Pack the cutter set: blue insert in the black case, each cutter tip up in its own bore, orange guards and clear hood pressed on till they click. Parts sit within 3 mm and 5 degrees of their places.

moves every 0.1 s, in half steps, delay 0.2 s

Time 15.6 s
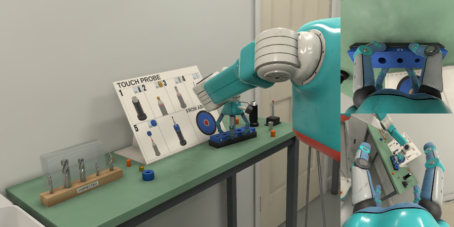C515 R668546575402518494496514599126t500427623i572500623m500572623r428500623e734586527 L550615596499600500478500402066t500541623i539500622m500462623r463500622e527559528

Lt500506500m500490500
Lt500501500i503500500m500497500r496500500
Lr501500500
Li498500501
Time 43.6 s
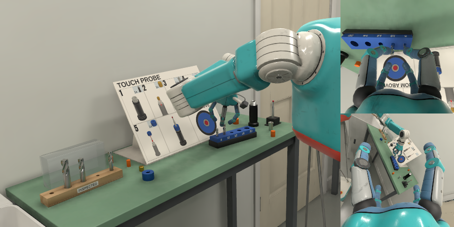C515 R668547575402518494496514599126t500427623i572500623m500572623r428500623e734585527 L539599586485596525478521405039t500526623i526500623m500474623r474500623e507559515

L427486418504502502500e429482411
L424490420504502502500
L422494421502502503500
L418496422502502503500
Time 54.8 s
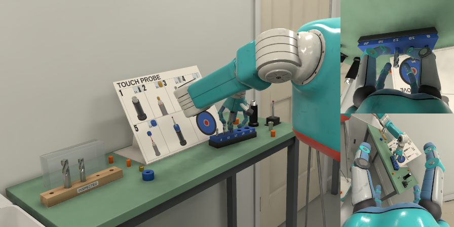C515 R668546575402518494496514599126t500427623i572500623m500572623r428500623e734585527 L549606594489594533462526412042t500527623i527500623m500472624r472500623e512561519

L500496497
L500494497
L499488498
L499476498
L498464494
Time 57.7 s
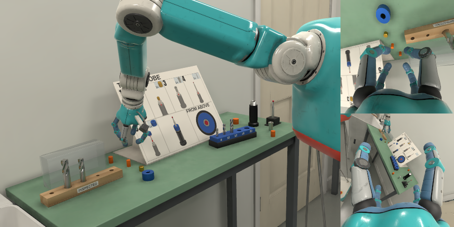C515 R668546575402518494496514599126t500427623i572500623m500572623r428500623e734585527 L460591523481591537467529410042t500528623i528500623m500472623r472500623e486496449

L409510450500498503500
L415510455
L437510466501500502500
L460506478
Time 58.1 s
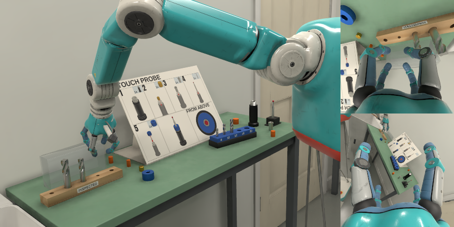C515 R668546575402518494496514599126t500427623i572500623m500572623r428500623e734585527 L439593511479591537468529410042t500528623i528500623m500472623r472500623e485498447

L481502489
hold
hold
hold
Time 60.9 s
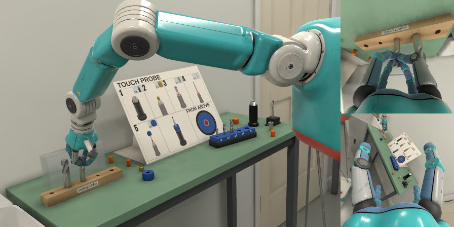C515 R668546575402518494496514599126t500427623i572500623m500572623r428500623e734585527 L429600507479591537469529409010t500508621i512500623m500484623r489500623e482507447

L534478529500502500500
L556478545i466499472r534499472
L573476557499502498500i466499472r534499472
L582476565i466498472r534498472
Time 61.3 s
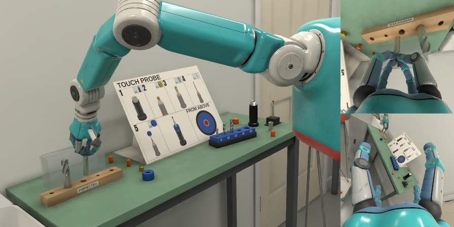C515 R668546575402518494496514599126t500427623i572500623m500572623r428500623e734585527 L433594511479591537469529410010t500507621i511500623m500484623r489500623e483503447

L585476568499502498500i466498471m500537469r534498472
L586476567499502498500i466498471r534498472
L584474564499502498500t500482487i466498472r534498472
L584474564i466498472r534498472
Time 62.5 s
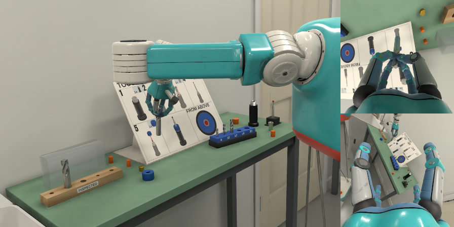C515 R668546575402518494497514599126t500427623i572500623m500572623r428500623e734585527 L486580553482592534466527410010t500507621i511500623m500484623r489500623e477528465

L589474557499504498500t500483488i466497472m500537469r534496473
L589476557498504497500i466496471r534496472
L589478557i466496471r534496472
L592480557499502498500i466496471r534496472
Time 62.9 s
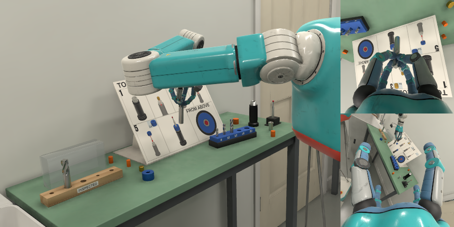C515 R668546575402518494497514599126t500427623i572500623m500572623r428500623e734585527 L505575566483593533464525410010t500507621i511500623m500485623r489500623e481536486

L592482555497502500500i466496471m500538468r534496472
L593486556i466496471r534496472
L593492556499502498500i466496471r534496472
L595502555499502498500i466496471m500537469r534496472
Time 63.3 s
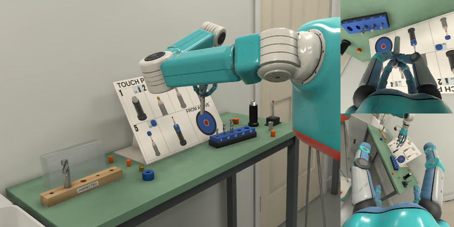C515 R668546575402518494497514599126t500427623i572500623m500572623r428500623e734585527 L525571579485594531463524410010t500508621i511500623m500485623r489500623e492539506

L591512553499502498500i466496471r534496472
L584532548t500484489i466496471r534496473
L572552542500502500500i466496471m500537468r534496473
L552570530i466496471m500538468r534495473
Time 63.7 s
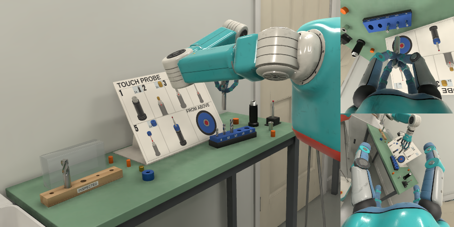C515 R668546575402518494497514599126t500427623i572500623m500572623r428500623e734585527 L545573592486594530462522410010t500508621i511500623m500485623r489500623e507540523

L534576517499502498500i466496471r534495473
L515564506i466496471m500537468r534495472
L504542502i466495471r534495473
L500520497i466495471r534495472
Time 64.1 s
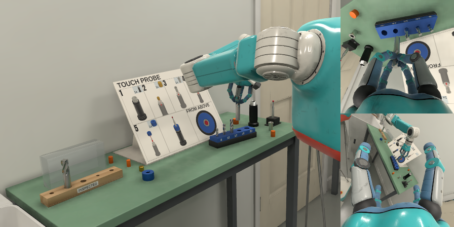C515 R668547575402518494496515599126t500427623i572500623m500572623r428500623e734585527 L557587599486595529461521410010t500508621i511500623m500485623r489500623e518547529

Li466495471r534495472
L500496497i466495470r534495472
Li466495470r533495472
Li466495470r533495472
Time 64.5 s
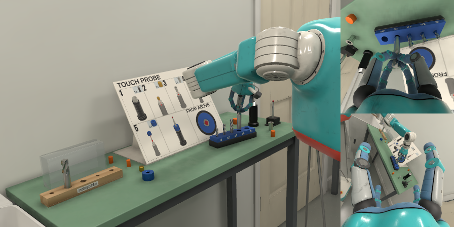C515 R668546575402518494496514599126t500427623i572500623m500572623r428500623e734585527 L557594600486595529461522411010t500508621i511500622m500485623r489500623e519550528

L501496494504500499500t500485490i466495471r533495473
L499496493506500498500i466495471r533495473
L498498494506500498500i466495471r533495473
L499500496506500498500i466495471r533495473
L500502497i466495471r533495473
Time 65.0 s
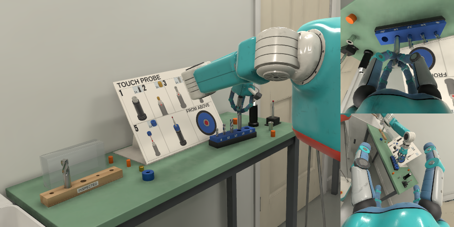C515 R668546575402518494496514599126t500427623i572500623m500572623r428500623e734585527 L557594599487594531461524411010t500508621i511500623m500485623r489500623e518551527

L500504497i466495471r533494473
L500504500i466495471r533494473
L500502503i466495471r533494473
L500502500i466494470m500538467r533494473
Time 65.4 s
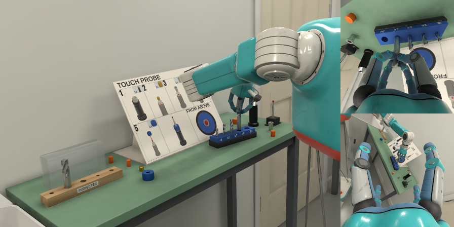C515 R668546575402518494496514599126t500427623i572500623m500572623r428500623e734585527 L557595599488593533461527412010t500508621i511500623m500485623r489500623e517552526

L500502497i466494471m500537468r533494473
L500502497i466494471r533494473
Lt500486491i466494471r533494473
Li466494471m500538467r533494473
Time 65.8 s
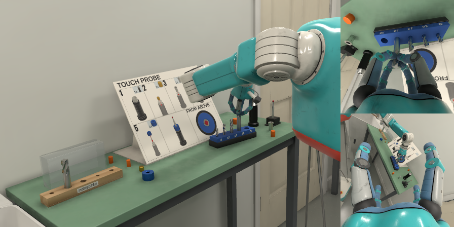C515 R668546575402518494496514599126t500427623i572500623m500572623r428500623e734585527 L557597599488594533461526412010t500508621i511500622m500485623r489500623e517552526

Li466494471r533494473
Li466494471r533494473
L500502497i466494470r533494473
L500510497i466494470r533494473
L500520497i466494470r533494473
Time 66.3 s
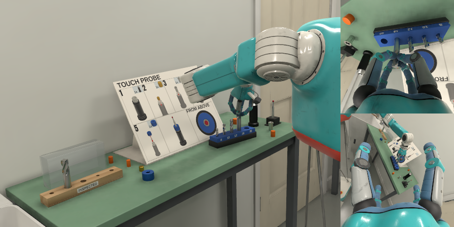C515 R668546575402518494496514599126t500427623i572500623m500572623r428500623e734585527 L557597599488594533461526412010t500508621i511500623m500485623r489500623e517553526

L502522499i466494470r533493473
L502518499i466494470r533493473e500502500
L499512498i466494470r533493473
Li466494470r533493473
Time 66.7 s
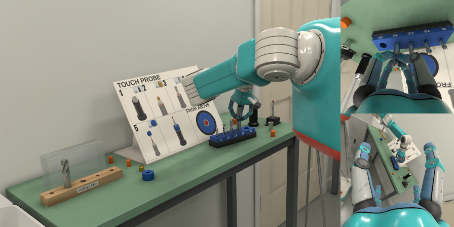C515 R668547575402518494496515599126t500427623i572500623m500572623r428500623e734585527 L557602599488594533461526412010t500508621i511500622m500485623r489500623e518555525

L500498497i466494470r533493473
Li466494470r533493473
Lt500487491i466493470r533493473
Lt500490494i471497479m500531477r527497481
Lt500496498i489498495m500512494r510498495
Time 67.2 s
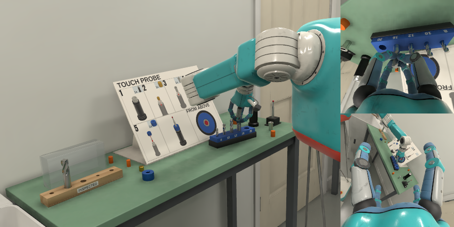C515 R668546575402518494496514599126t500427623i572500623m500572623r428500623e734585527 L557603599488594533461527412011t500508621i511500623m500485623r489500623e517555525

Lt500501500i501500500m500499500r499500500
Lt500502500i502500500m500498500r498500500
Lt500503500i503500500m500498500r497500500
Lt500504499i504500499m500497499r497500499
Lt500514501i513500499m500489499r487500499
Lt500517501i516500500m500485499r484500500
Lt500515501m500488500
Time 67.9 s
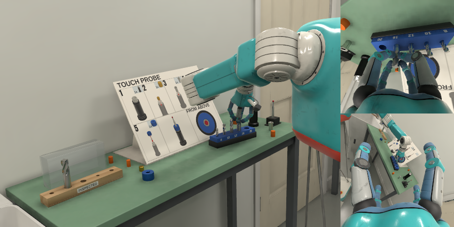C515 R668546575402518494496514599126t500427623i572500623m500572623r428500623e734585527 L557603599488594533461527412017t500512621i514500623m500481623r485500623e517555525

Lt500509501m500495501
hold
Lm500501500r499500500
hold
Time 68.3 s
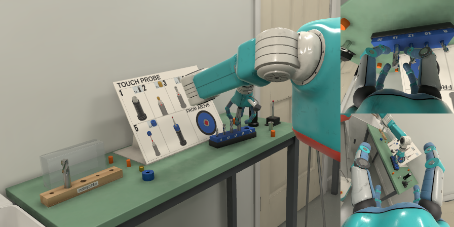C515 R668546575402518494496514599126t500427623i572500623m500572623r428500623e734585527 L557603599488594533461527412047t500529623i529500623m500468623r471500623e517555525

hold
L500496500
L500494500
L502488499
L500478497
L496466495
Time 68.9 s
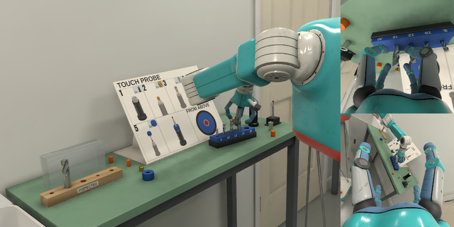C515 R668546575402518494496514599126t500427623i572500623m500572623r428500623e734585527 L557603599488594533461526412047t500530623i530500623m500470623r470500623e518555525

L485462481500498500500
L471462467
L450468447500496500500
L436470433501494502500
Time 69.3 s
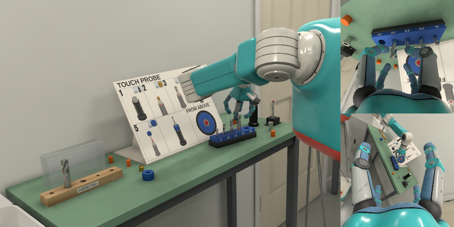C515 R668547575402518494496515599126t500427623i572500623m500572623r428500623e734585527 L555597597488594533462526411047t500530623i530500623m500470623r470500623e515552525

L426476423501494502500
L425480425501494502500
L423484426500494503500
L423488426498494501500
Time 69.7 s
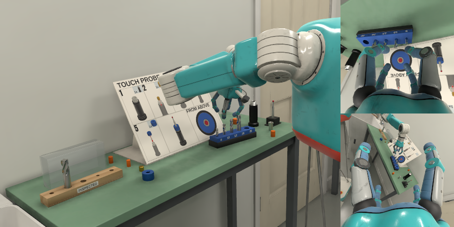C515 R668546575402518494496514599126t500427623i572500623m500572623r428500623e734585527 L541591582486593534465527410047t500530623i530500623m500470623r470500623e501551514

L421490427500494500500
L421490427501494502500
L420490428501492502500
L418492430501492502500e460452402
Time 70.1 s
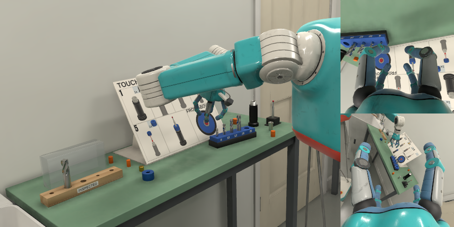C515 R668546575402518494496514599126t500427623i572500623m500572623r428500623e734585527 L524589566484593533469527409047t500530623i530500623m500470623r470500623e488547496

L417494431501494502500e468438402
L416494434501494502500
L416496434501492502500
L415496435501492502500
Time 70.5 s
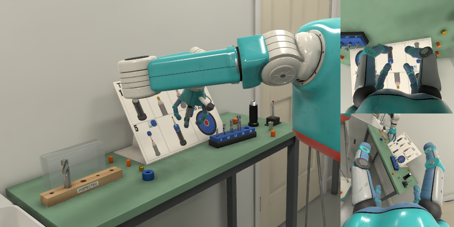C515 R668547575402518494496515599126t500427623i572500623m500572623r428500623e734586527 L506588551481592533474528408047t500530623i530500623m500470623r470500623e479537475

L416498436501492502500
L412498437500492503500
L413498439500492503500
L411500440501494502500
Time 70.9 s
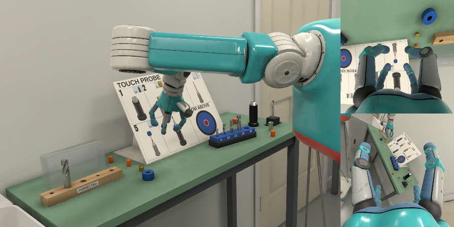C515 R668546575402518494496514599126t500427623i572500623m500572623r428500623e734586528 L488587537478592533479529407047t500530623i530500623m500470623r470500623e478519455

L411500440501494502500
L410502441501492502500
L408502443501492502500
L410504444500494500500
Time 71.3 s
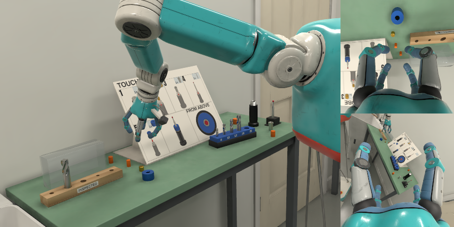C515 R668546575402518494496514599126t500427623i572500623m500572623r428500623e734586528 L468588524474591532483529406047t500530623i530500623m500470623r470500623e485499448

L407504444501494502500
L406504447501494502500
L405504448500494503500
L407508451500494503500
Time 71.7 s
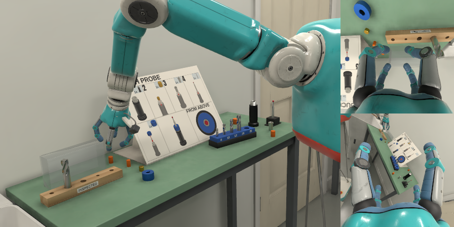C515 R668546575402518494496514599126t500427623i572500623m500572623r428500623e734586528 L448589512472591532488530405047t500530623i530500623m500470623r470500623e488493446

L411508453501494502500
L419508457501496502500
L439508469
L462506481498498501500
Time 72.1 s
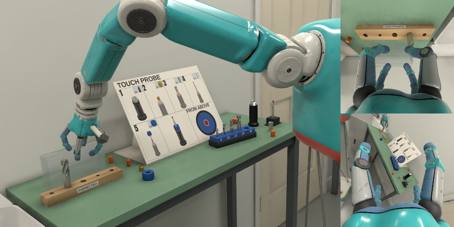C515 R668546575402518494496514599126t500427623i572500623m500572623r428500623e734586528 L429591501470590531492530405047t500530623i530500623m500470623r470500623e486497445

L483502491
hold
L500498497
hold
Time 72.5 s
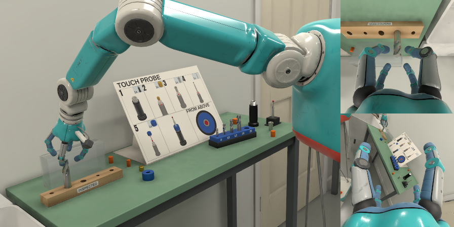C515 R668546575402518494496514599126t500427623i572500623m500572623r428500623e734586528 L422592498470590530493529405047t500530623i530500623m500470623r470500623e484501445

hold
L498506501t500496500i496500500m500504500r504500500
L498514501t500495500i495500500r505500500
L497522502t500495500m500504500
L494524502t500495500i495500500m500505500r505500500
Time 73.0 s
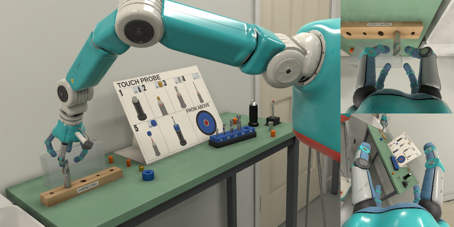C515 R668546575402518494496514599126t500427623i572500623m500572623r428500623e734586528 L421593498470590530493529405044t500528623i529500623m500471623r471500623e484502445

L494524502t500495500i495500500r505500500
L497520502t500495500i495500500m500505500r505500500
L498512501t500495500i495500500m500505500r505500500
L500504500t500495500i495500500m500505500r505500500
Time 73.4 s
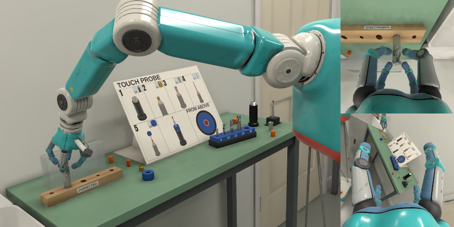C515 R668546575402518494496514599126t500427623i572500623m500572623r428500623e734586528 L420599498470590530493529405033t500522623i523500623m500476623r477500623e482506446

Lt500495500i495500500m500505500r505500500
Lt500495500i495500500m500505500r505500500
Lt500495500i495500500m500505500r505500500
Lt500495500i495500500m500500499r505500500
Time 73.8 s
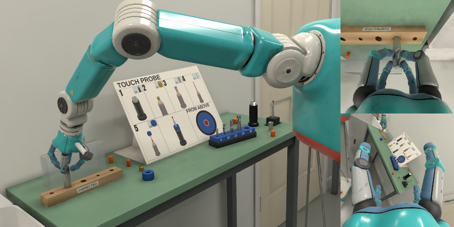C515 R668546575402518494496514599126t500427623i572500623m500572623r428500623e734586528 L420600499469590530493529405022t500516623i518500623m500481623r482500623e482508447

Lt500499500i495500500m500499500r500500499
Lt500495498i493500497m500509497r508500497
Lt500486492i480500488m500524488r522500487
Lt500478485i470500477m500534477r533500477
Lt500482488i475500482m500528482r528500481
L499494498t500483489i476500484
L499478498t500484490
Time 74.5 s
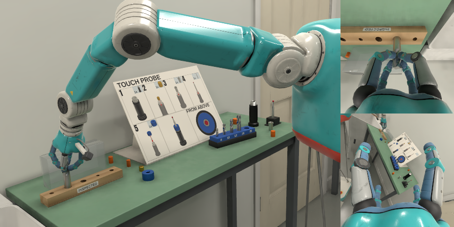C515 R668546575402518494496514599126t500427623i572500623m500572623r428500623e734586528 L420600499470590530493529405015t500511623i513500623m500483623r485500623e482508447

L500460500
L501454502t500482488i473500481m500531479r530500479
L507458505t500479486i471500478m500534476r533500475
L517468518t500477484i468499474m500536472r535500472
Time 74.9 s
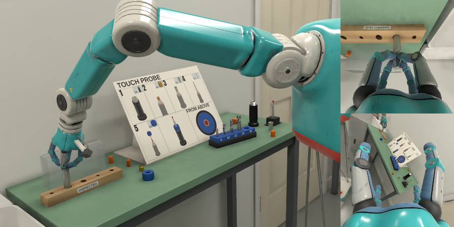C515 R668546575402518494496514599126t500427623i572500623m500572623r428500623e734586528 L420597498470591530493529405015t500511622i512500622m500483623r485500623e482506446

L533476532500502500500
L554478552500504500500t500478484i469499475m499536472
L568476566500504497500i469499475m499536472r535499471
L579476573500506497500
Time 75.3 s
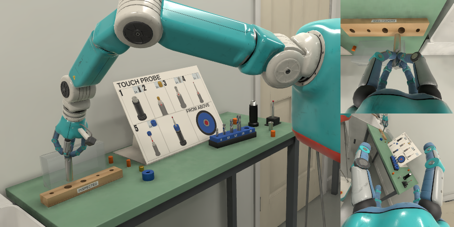C515 R668546575402518494496514599126t500427623i572500623m500572623r428500623e734586528 L424591502470590530492529405014t500510622i512500622m500483623r485500623e484502446

L579476573499506498500
L580474572499506498500
L583472572500506500500
L583474569500506500500i469499475m499536472r535499472
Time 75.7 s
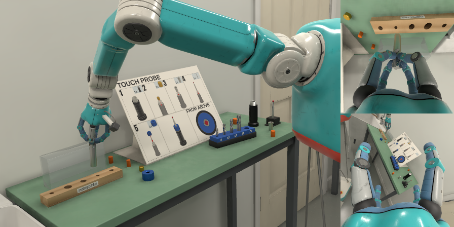C515 R668546575402518494496514599126t500427623i572500623m500572623r428500623e734586528 L439587518472591530489528405014t500510622i512500622m500483623r485500623e484501447

L583474569499506498500
L585472568499506498500i469499475m499536472r535499472
L584472566499506498500i469499475m499536472r535499472
L584472564499506498500i469499475m499536471r535499471
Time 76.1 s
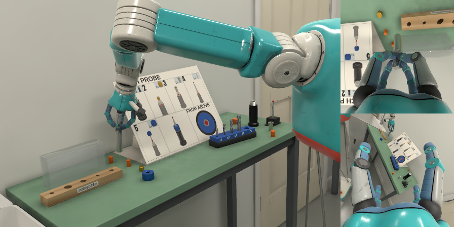C515 R668546575402518494496514599126t500427623i572500623m500572623r428500623e734586528 L457582534474591531485527405014t500510622i512500622m500483623r485500623e481507450

L587472564499506498500i469498475m498536471r535499471e489548560
L585470562499506498500i469498475m498536471r535498471
L588470563499508498500t499479485i469498476m498536472r535498472
L589472560499508498500t499479485i469498476m498536472r535498472
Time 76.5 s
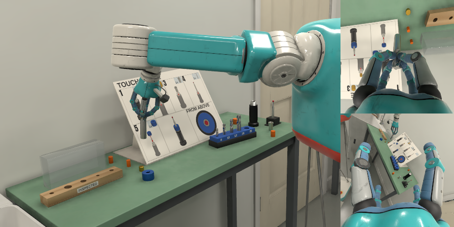C515 R668546575402518494497514599126t500427623i572500623m500572623r428500623e734585527 L475578548476592530481526405014t500510622i512500622m500483623r485500623e478519461

L589472560499508498500t499479485i469498476m498536472r535498472
L589472560499506498500i469498475m498536471r535498471
L590472559499506498500i470498475m498536471r535498471
L590472556499506498500t499479485i470498476m498536472r535498472
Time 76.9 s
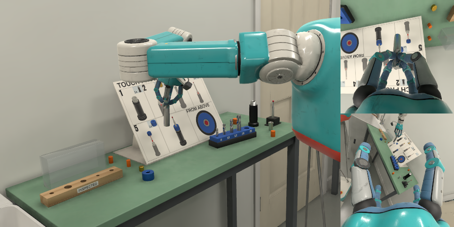C515 R668546575402518494497514599126t500427623i572500623m500572623r428500623e734585527 L494572562479593530476525406014t500510622i512500622m500483623r485500623e479528479

L592474555499508498500t499479485i470498476m498536472r535498472
L594476553500508500500t499479485i470498475m498536471r535498471
L595476555500506500500t499479485i470498475m498536471r535498471
L594478553499506498500t499479485i470498475m498536471r535498471
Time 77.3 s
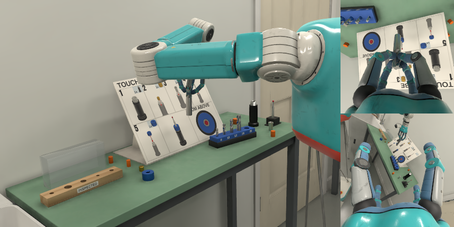C515 R668546575402518494497514599126t500427623i572500623m500572623r428500623e734585527 L513568575481594530472524407014t500510622i512500622m500483623r485500623e486532499

L595482552499506498500t499479485i470498476m498536471r536498471
L597490551499506498500t499479485i470498476m498536471r536498471
L598498550499506498500t499479485i470498476m498536471r536498471
L597508548500506500500t499479485i470498476m498537471r536498471
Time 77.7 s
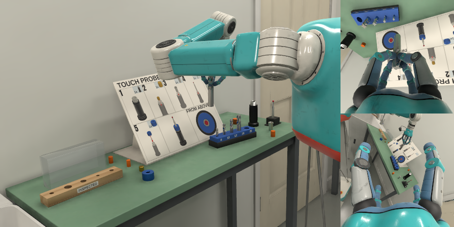C515 R668546575402518494497514599126t500427623i572500623m500572623r428500623e734585527 L533564588483594530468523408013t500510622i512500622m500483623r485500623e499532517

L593522546500506500500i470498476m498537471r536498471
L584544541499506498500t499479485i470497476m497537470r536498471
L570564534499506498500t499479485i470497476m497537470r536498471e561526528
L547578521t499479485i470497476m497536470r536498470e544534516
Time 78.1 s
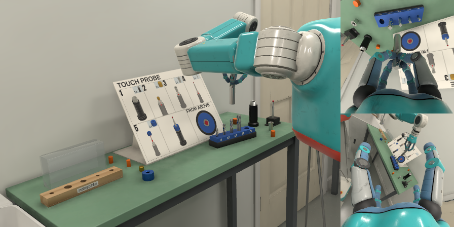C515 R668547575402518494497514599126t500427623i572500623m500572623r428500623e734585527 L554567599484594529464522409013t500510622i512500622m500483623r485500623e516533530

L527582512500502500500t499479486i470497476m497536471r536498471e527538504
L512566503500502500500t499479486i470497477m497536471r536498471e510532497
L504542499t499479486i470497477m497536472r536497471
L500518497t499479486i470497477m497536471r536497471
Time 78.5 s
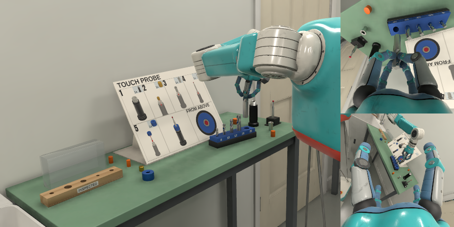C515 R668547575402518494496514599126t500427623i572500623m500572623r428500623e734585527 L565584605486595528462521410013t500510622i512500622m500483623r485500623e526540535

Lt499479486i470497477m497536471r536497471
L500494497t499479485i470497476m497537470r536497470
Lt499479486i470497477m497536471r536497471
L500494497502500499500t499479486i470497477m497536471r536497471
